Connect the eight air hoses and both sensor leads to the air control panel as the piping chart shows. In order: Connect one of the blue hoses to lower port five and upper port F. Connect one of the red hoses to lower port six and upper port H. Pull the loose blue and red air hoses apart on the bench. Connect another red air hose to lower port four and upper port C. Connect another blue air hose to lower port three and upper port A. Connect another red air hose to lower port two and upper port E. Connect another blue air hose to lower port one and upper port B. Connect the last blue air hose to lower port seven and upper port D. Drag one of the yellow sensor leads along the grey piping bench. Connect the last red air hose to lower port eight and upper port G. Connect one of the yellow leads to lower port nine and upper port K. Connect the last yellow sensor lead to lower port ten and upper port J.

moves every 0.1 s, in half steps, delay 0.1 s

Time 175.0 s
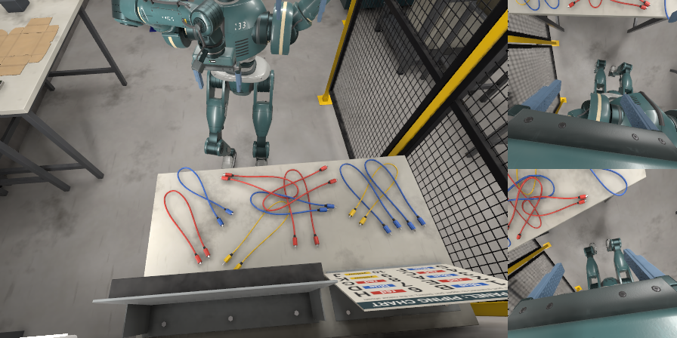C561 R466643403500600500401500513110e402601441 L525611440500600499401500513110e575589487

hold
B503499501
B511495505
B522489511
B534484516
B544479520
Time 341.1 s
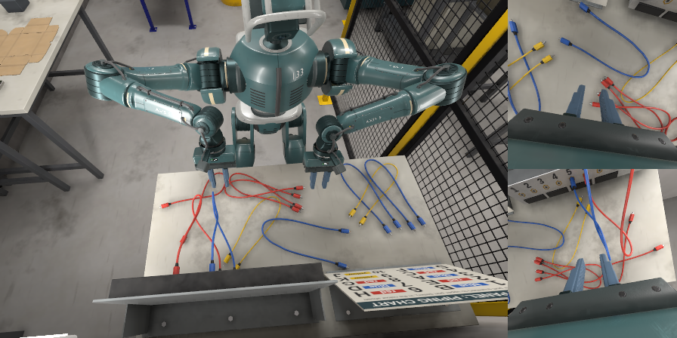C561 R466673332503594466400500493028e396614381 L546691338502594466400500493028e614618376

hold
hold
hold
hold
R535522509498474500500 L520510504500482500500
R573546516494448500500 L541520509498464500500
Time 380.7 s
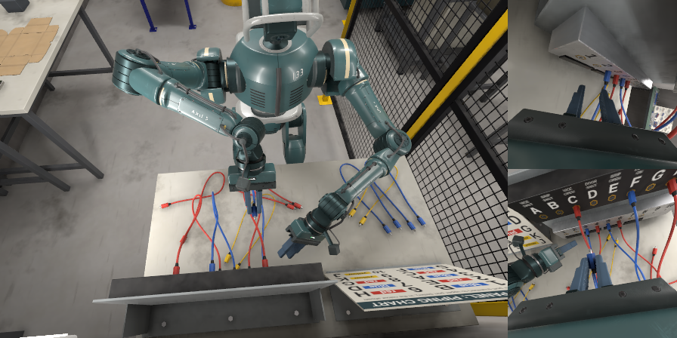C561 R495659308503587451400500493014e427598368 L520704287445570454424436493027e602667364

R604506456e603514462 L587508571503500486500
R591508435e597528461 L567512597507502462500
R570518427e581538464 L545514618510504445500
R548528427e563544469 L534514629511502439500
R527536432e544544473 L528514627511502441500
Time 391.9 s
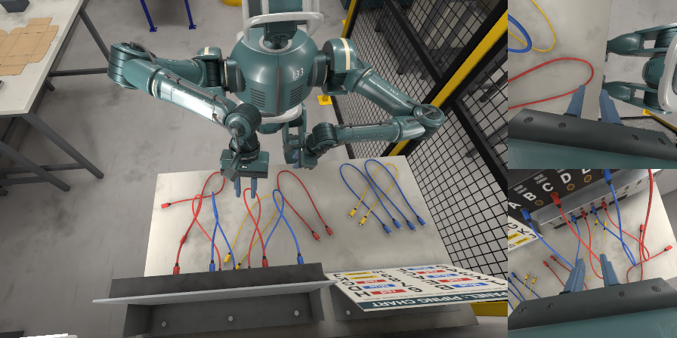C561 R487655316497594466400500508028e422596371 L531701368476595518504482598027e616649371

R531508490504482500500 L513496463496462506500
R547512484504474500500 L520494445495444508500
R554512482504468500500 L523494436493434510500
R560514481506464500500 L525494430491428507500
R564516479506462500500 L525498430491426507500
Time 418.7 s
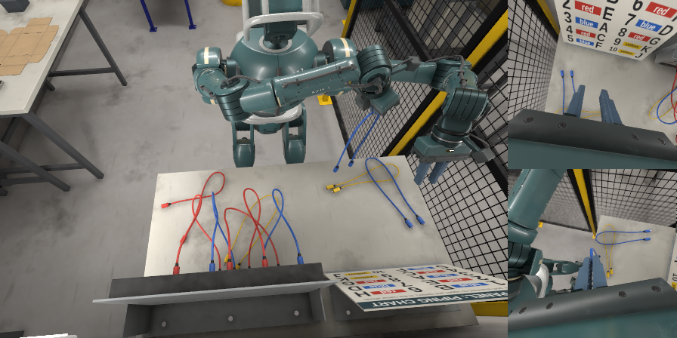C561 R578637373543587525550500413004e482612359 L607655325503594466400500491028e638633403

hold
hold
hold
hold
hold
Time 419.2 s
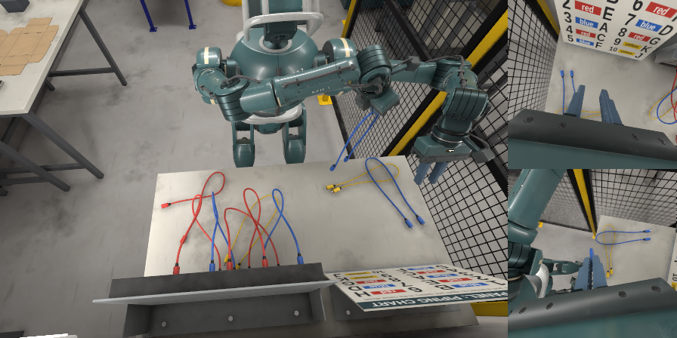C561 R578637373543587525550500413004e482612359 L607655325503594466400500491028e638633403

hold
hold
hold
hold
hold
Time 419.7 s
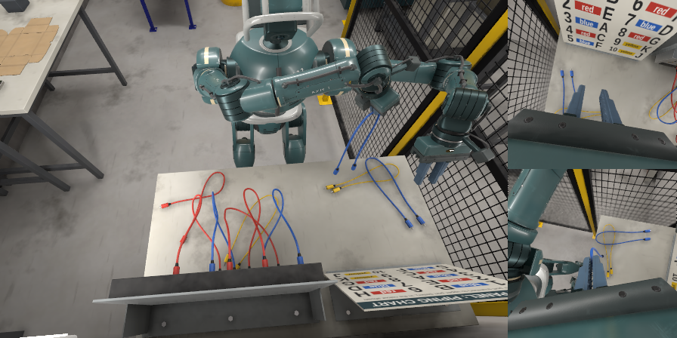C561 R578637373543587525550500413004e482612359 L607655325503594466400500491028e638633403

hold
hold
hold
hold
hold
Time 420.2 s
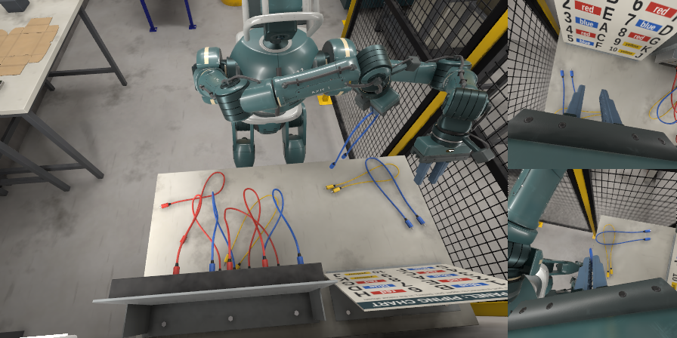C561 R578637373543587525550500413004e482612359 L607655325503594466400500491028e638633403

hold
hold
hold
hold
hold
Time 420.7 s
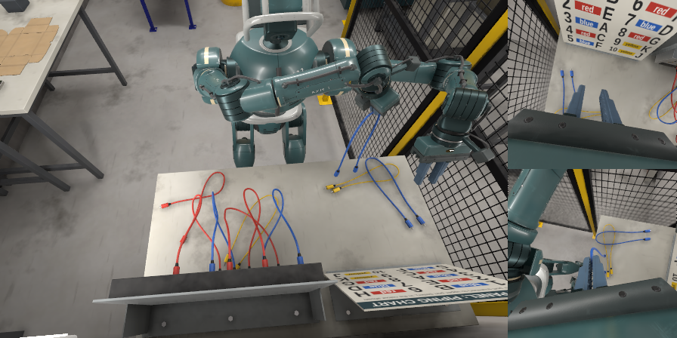C561 R578637373543587525550500413004e482612359 L607655325503594466400500491028e638633403

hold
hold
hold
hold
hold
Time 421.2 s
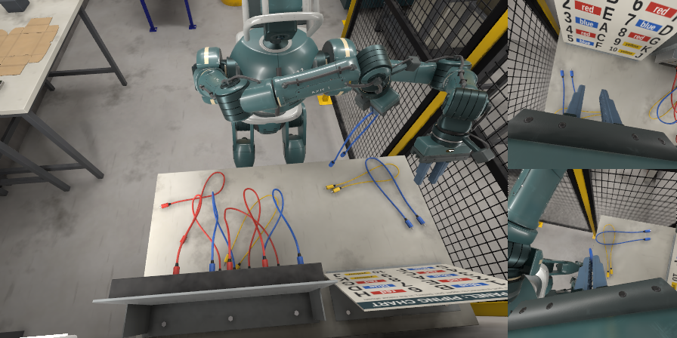C561 R578637373543587525550500413004e482612359 L607655325503594466400500491028e638633403

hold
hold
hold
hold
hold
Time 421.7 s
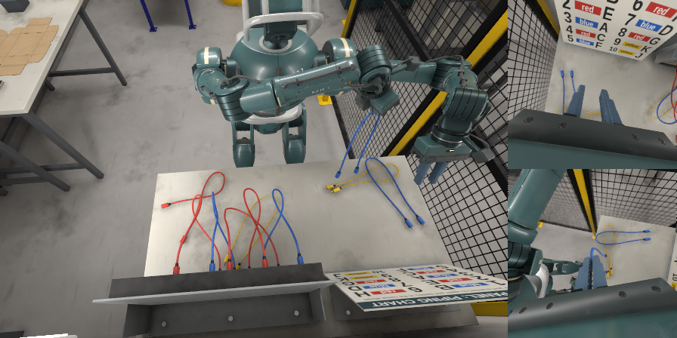C561 R578637373543587525550500413004e482612359 L607655325503594466400500491028e638633403

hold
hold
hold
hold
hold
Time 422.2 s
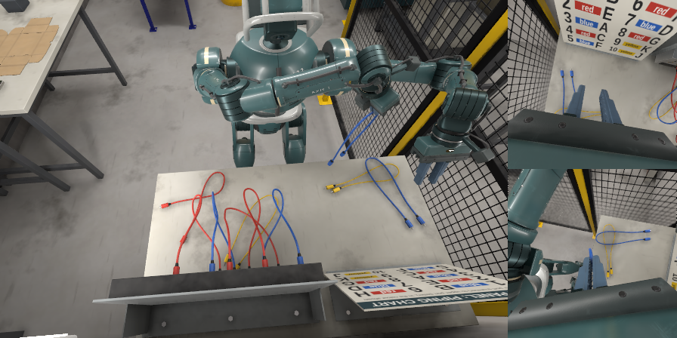C561 R578637373543587525550500413004e482612359 L607655325503594466400500491028e638633403

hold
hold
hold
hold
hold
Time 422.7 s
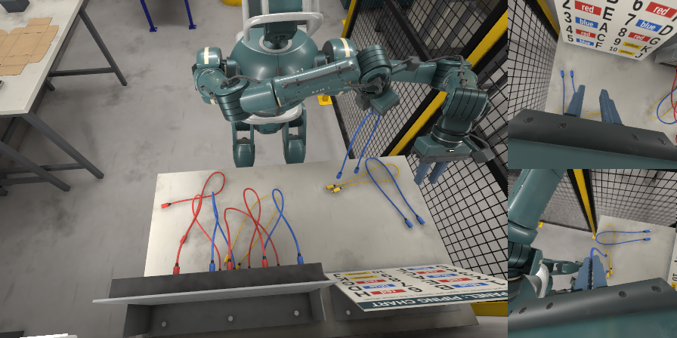C561 R578637373543587525550500413004e482612359 L607655325503594466400500491028e638633403

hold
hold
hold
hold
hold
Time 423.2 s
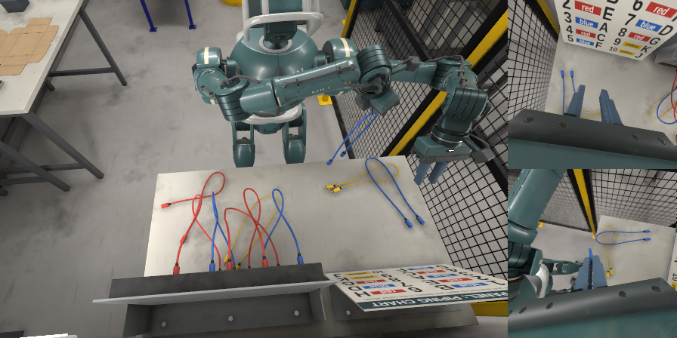C561 R578637373543587525550500413004e482612359 L607655325503594466400500491028e638633403

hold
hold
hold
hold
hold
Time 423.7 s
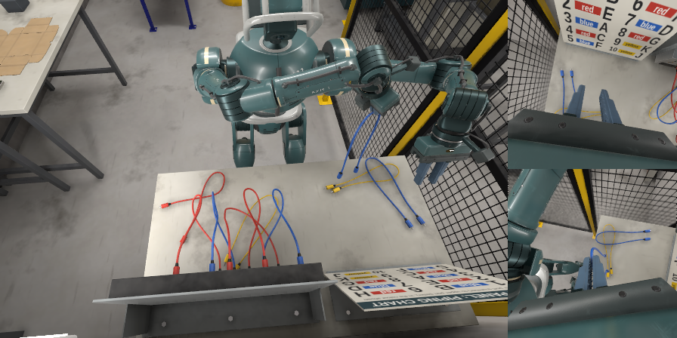C561 R578637373543587525550500413004e482612359 L607655325503594466400500491028e638633403

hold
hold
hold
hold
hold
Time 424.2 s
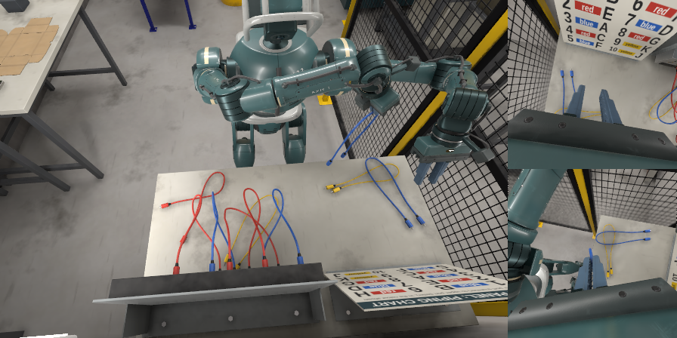C561 R578637373543587525550500413004e482612359 L607655325503594466400500491028e638633403

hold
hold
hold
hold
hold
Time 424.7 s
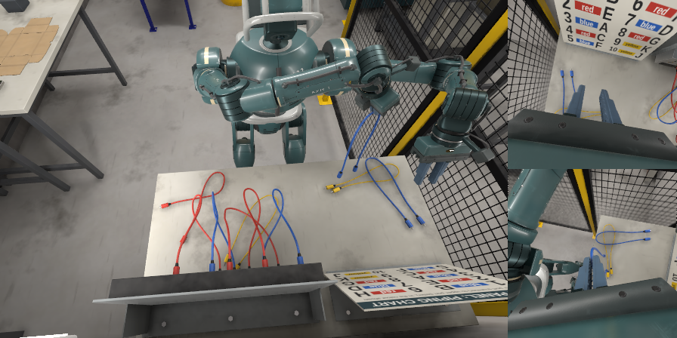C561 R578637373543587525550500413004e482612359 L607655325503594466400500491028e638633403

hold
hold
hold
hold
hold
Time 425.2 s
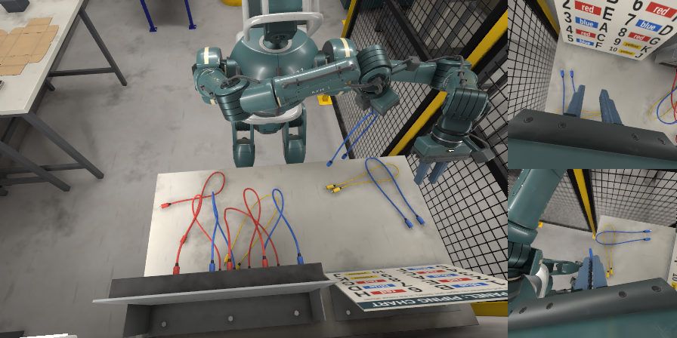C561 R578637373543587525550500413004e482612359 L607655325503594466400500491028e638633403

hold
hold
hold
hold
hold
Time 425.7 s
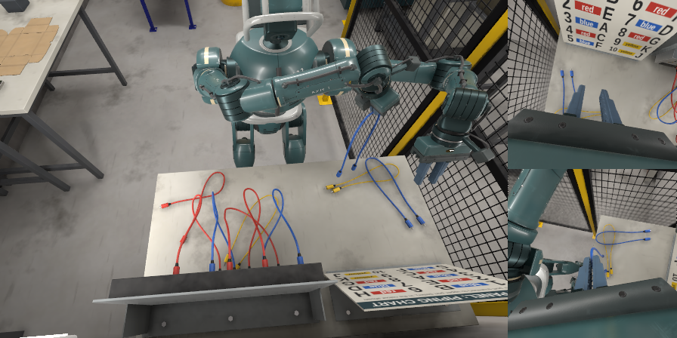C561 R578637373543587525550500413004e482612359 L607655325503594466400500491028e638633403

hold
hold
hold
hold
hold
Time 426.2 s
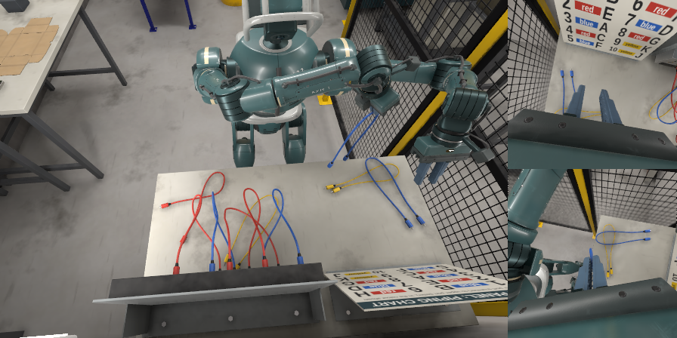C561 R578637373543587525550500413004e482612359 L607655325503594466400500491028e638633403

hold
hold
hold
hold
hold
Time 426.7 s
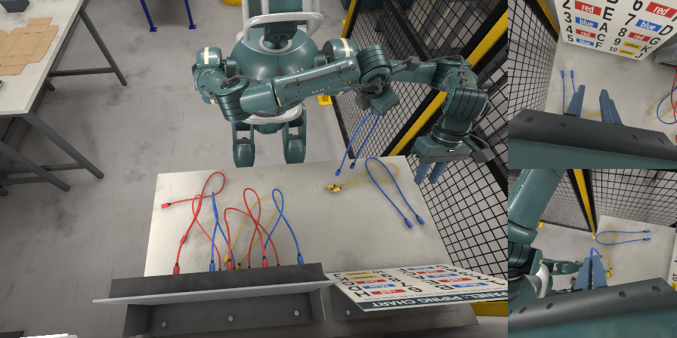C561 R578637373543587525550500413004e482612359 L607655325503594466400500491028e638633403

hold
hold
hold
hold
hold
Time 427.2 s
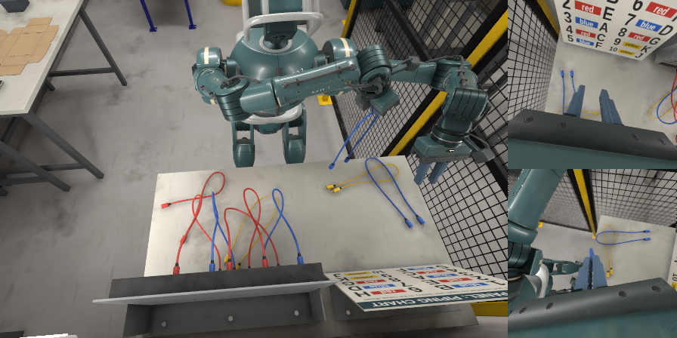C561 R578637373543587525550500413004e482612359 L607655325503594466400500491028e638633403

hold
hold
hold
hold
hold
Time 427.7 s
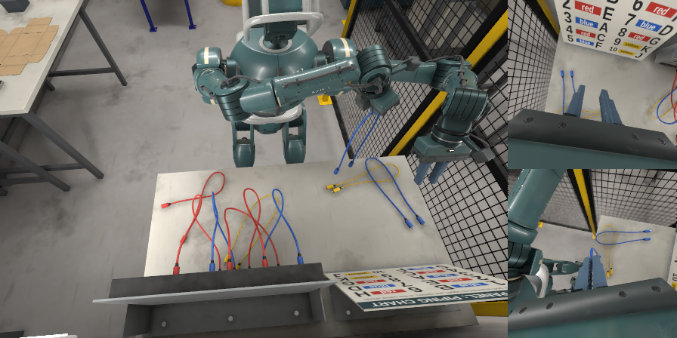C561 R578637373543587525550500413004e482612359 L607655325503594466400500491028e638633403

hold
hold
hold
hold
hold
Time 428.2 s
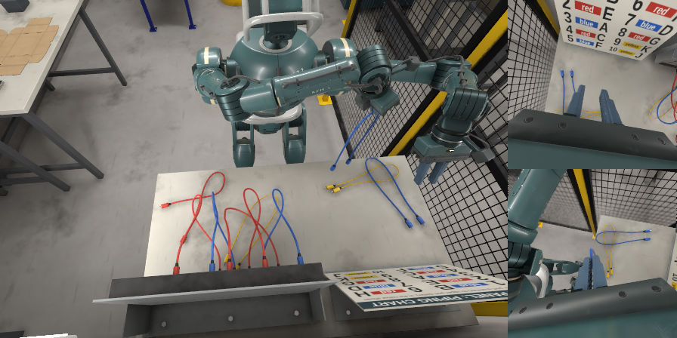C561 R578637373543587525550500413004e482612359 L607655325503594466400500491028e638633403

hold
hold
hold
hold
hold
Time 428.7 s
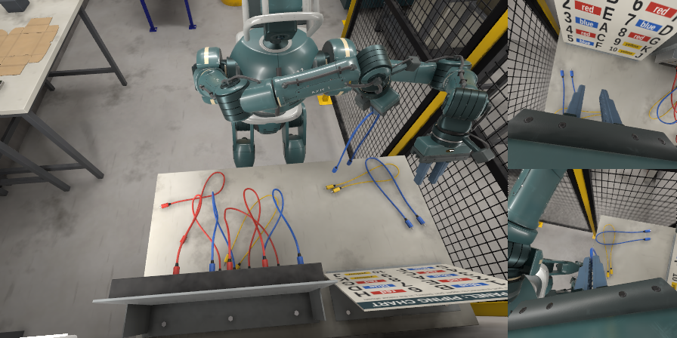C561 R578637373543587525550500413004e482612359 L607655325503594466400500491028e638633403

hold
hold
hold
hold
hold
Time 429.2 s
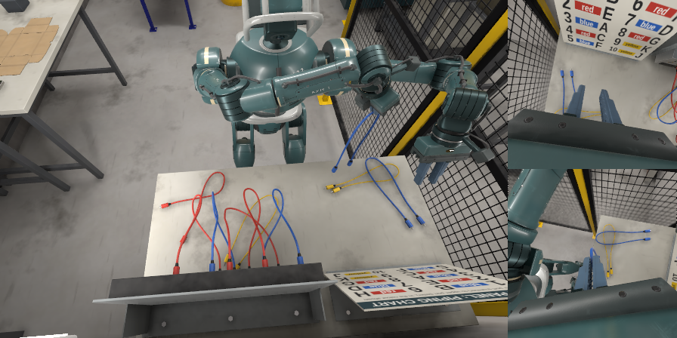C561 R578637373543587525550500413004e482612359 L607655325503594466400500491028e638633403

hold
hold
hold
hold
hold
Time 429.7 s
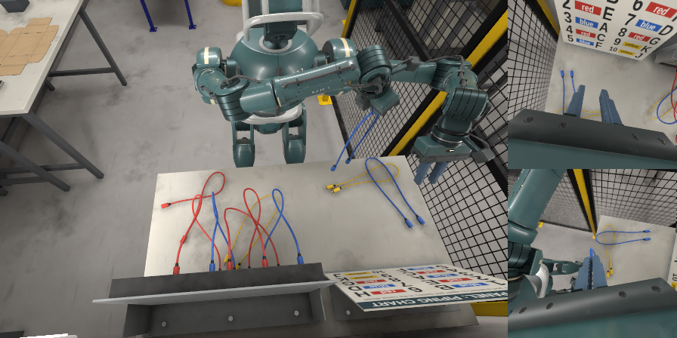C561 R578637373543587525550500413004e482612359 L607655325503594466400500491028e638633403

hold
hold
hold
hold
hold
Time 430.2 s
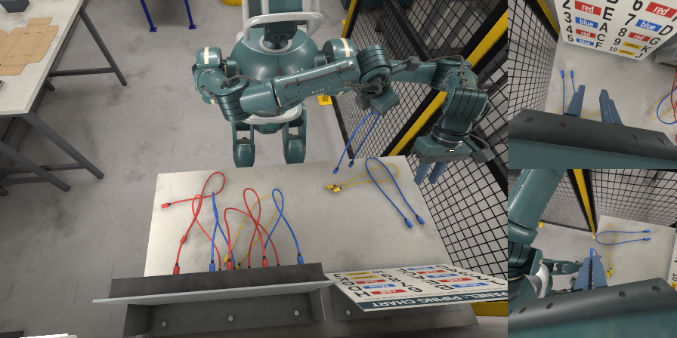C561 R578637373543587525550500413004e482612359 L607655325503594466400500491028e638633403

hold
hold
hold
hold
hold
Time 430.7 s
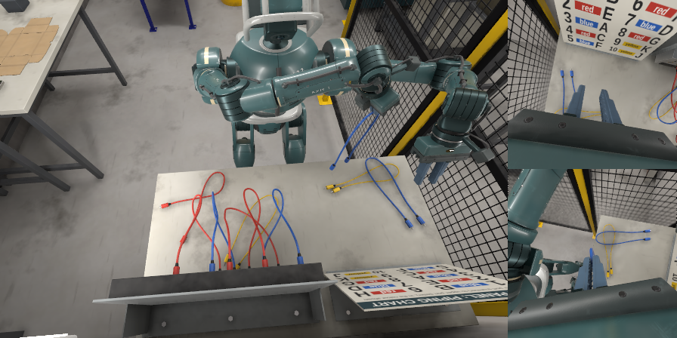C561 R578637373543587525550500413004e482612359 L607655325503594466400500491028e638633403

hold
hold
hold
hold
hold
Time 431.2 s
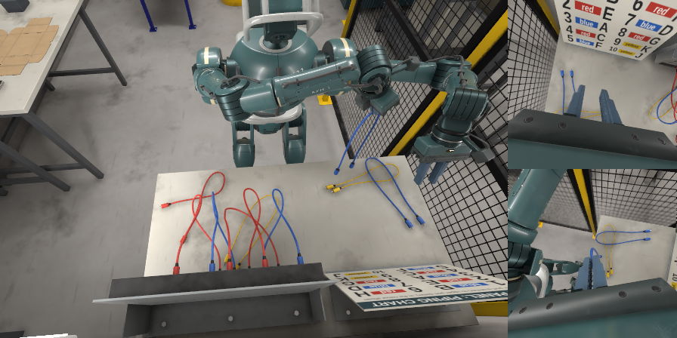C561 R578637373543587525550500413004e482612359 L607655325503594466400500491028e638633403

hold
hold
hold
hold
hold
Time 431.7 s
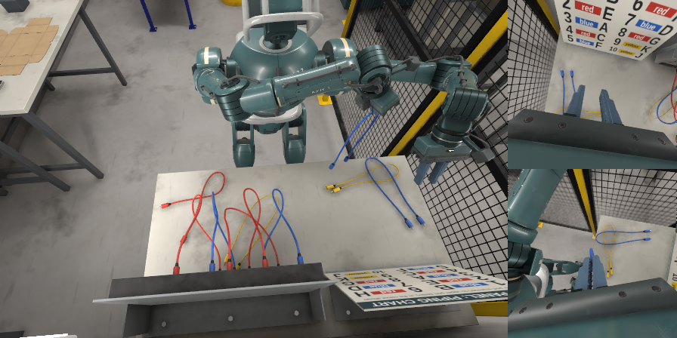C561 R578637373543587525550500413004e482612359 L607655325503594466400500491028e638633403

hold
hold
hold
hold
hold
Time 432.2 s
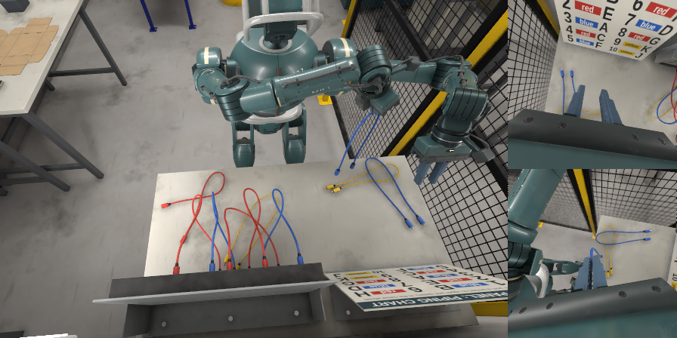C561 R578637373543587525550500413004e482612359 L607655325503594466400500491028e638633403

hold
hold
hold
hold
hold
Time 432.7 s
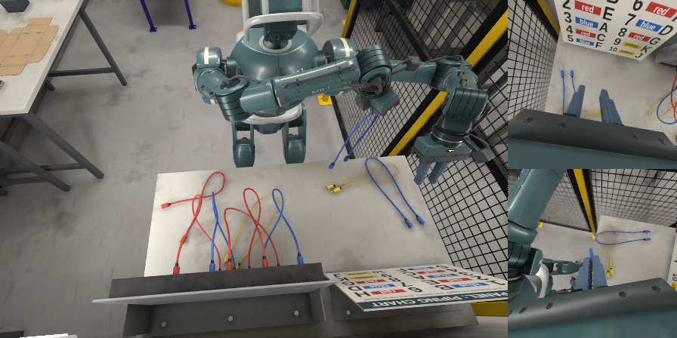C561 R578637373543587525550500413004e482612359 L607655325503594466400500491028e638633403

R487504463500504498500
R472508426500506498500
R460510395500508500500e466518477
R457512384500508500500e469516482
R455512382498508500500e475518482
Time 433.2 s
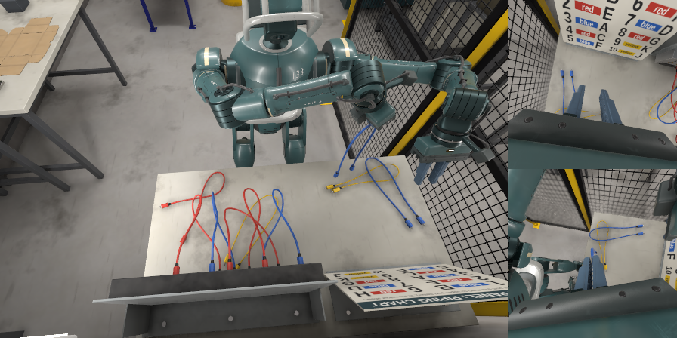C561 R573638359544586524547500412004e478615356 L607655325503594466400500491028e638633403

R455514382498508500500e483520485
R455512380500510500500e491514491
R453518386500510500500
R446534416498508500500
R441556455498508500500
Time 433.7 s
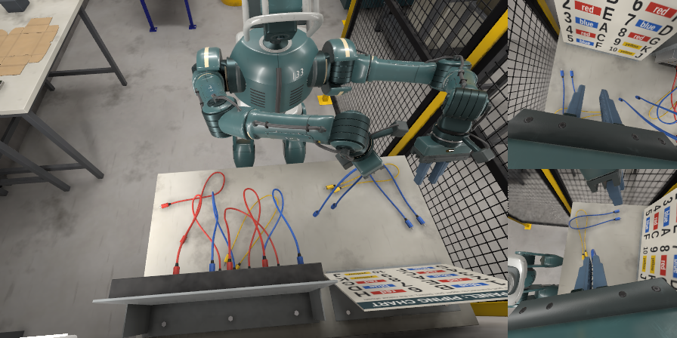C561 R561642329547586520540500408004e474620352 L607655325503594466400500491028e638633403

R447568512
R457570561e407530479
R465568586e413524489
R467568590e426522494
R467570584
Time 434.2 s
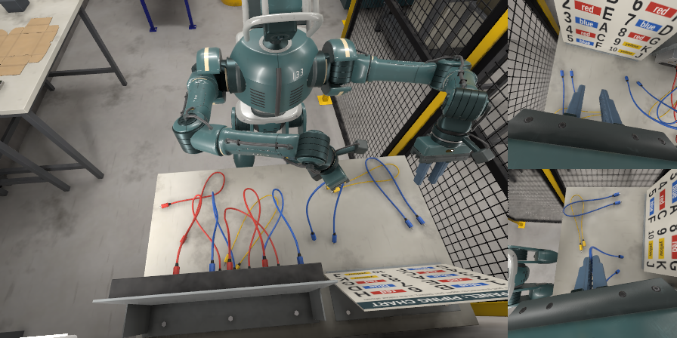C561 R549658333547586517536498407004e453628347 L607655325503594466400500491028e638634403

R470572580
R472576574
R475580568e468528500
R477584560e474528500
R480588555502500500500e478528500
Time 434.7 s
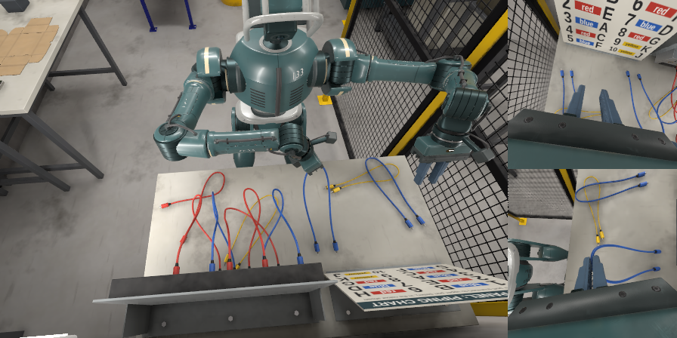C561 R541678353547586517536498407004e440635346 L607655325503594466400500491028e638633403

R482590547
R483590541
R485590537
R485592535
R485594535e500540500
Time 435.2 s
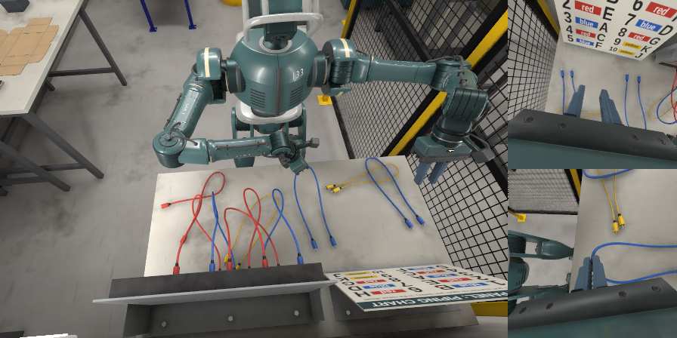C561 R537701365548586518536499407004e436645346 L607655325503594466400500491028e638634403

R487590533
R492576523
R495556512500498502524
R498532504
R500510500500500500500
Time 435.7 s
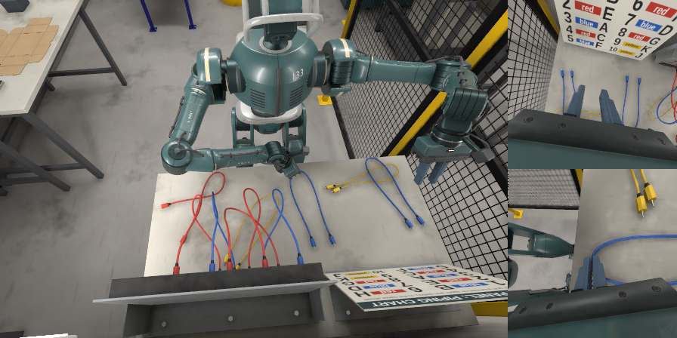C561 R534722372547586518537499407009e437655346 L607655325503594466400500491028e638634403

R498506506
hold
hold
R495502508
R486482503
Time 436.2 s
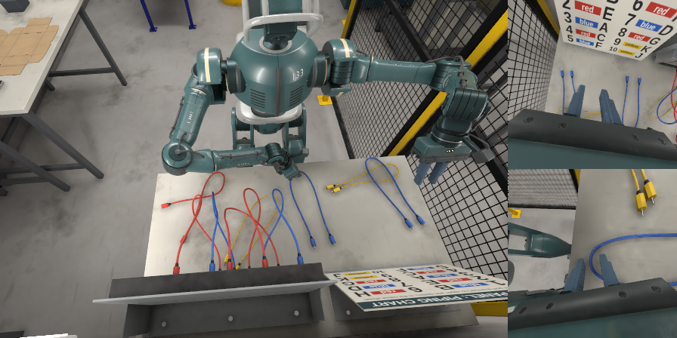C561 R534723371548586517536498407027e436656346 L607655325503594466400500491028e638634403

R472458496
R465436487
R463432487
R473444488
R483464493
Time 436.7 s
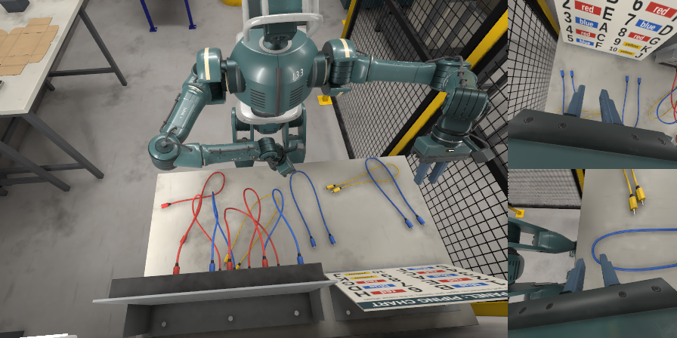C561 R527712370547586518536499407028e428649348 L607655325503594466400500491028e638634403

R490482497
R494490498
hold
hold
hold
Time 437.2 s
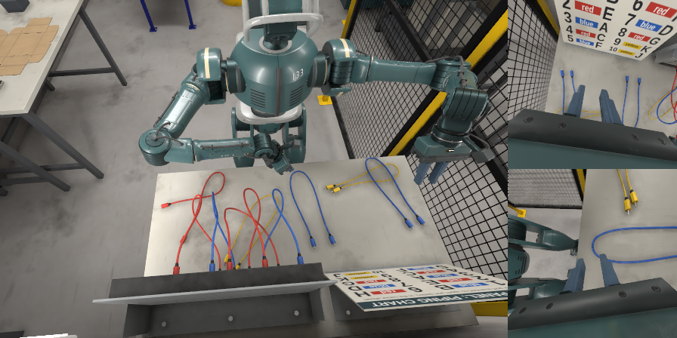C561 R524706368547586518537499407028e425646349 L607655325503594466400500491028e638634403

R497464488500522500500e492470505 L473532492498496500500e498500494
R494426475502546500500e481442511 L445566482496494500500e495506486
R491396465500564500500 L428590476494492502500
R489386463500574500500 L424594476492490501500
R487378459500580500500 L420596476492490501500
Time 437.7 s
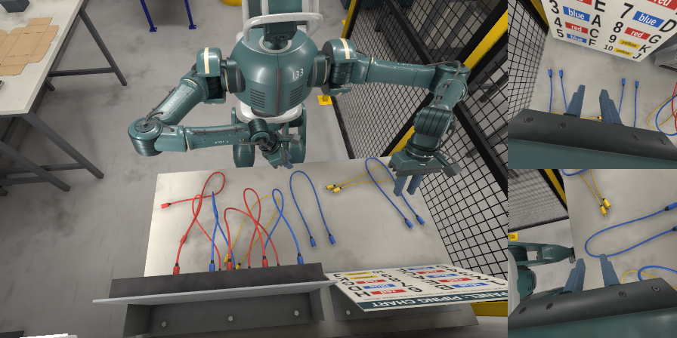C561 R523690363550586501503499400028e422636351 L596669321505593463401500486028e637635400

R485382459502580500500e500408528 L420596476492492501500
R483404457502580500500e510414527 L420596476492492501500
R481434454502580500500e518430523 L420594476492492499500
R476478450502580500500e525452514 L420596476492492499500
R474520450500578500500 L422596476492490499500
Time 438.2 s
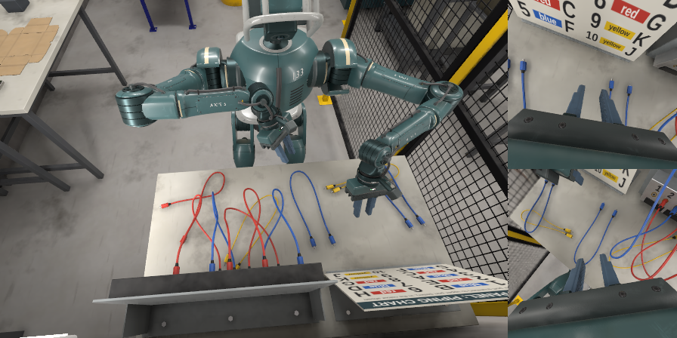C561 R519666352538587468436500423028e422615358 L576694315510590457402500478028e630641386

R472558448500576500500 L427588478494490500500
R474576452500568500500 L433578481494492500500
R479566464500550500500 L451558484e459522463
R488544479500530500500 L471536490496498502500
R493524491500516500500 L486516495
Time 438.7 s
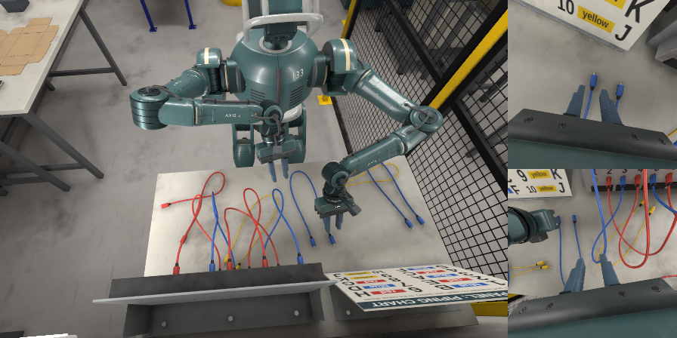C561 R512680340515587453405500470028e431614355 L560713309514587453404500471028e616650371

R496512496500508500500 L492510499500498500500
R498506498500504500500
hold
hold
hold
L507510492498500500500
